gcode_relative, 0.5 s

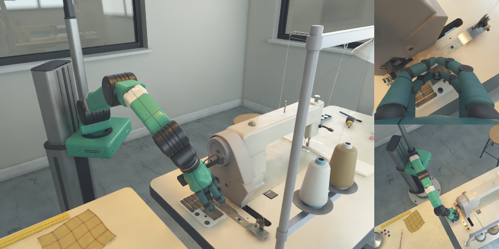R 621 -419 45, 47 18 -86, 26 -96 -6, 0, tips 18 -6 146, 18 6 146, -18 16 146, -18 -16 146. Camera 642 -1097 601, -14 90 -42, 99 15 -1

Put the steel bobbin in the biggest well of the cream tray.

G91 G1 X4.2 Y0.9 Z-32.1 A-3.2 B2.1 C3.9 S0.1
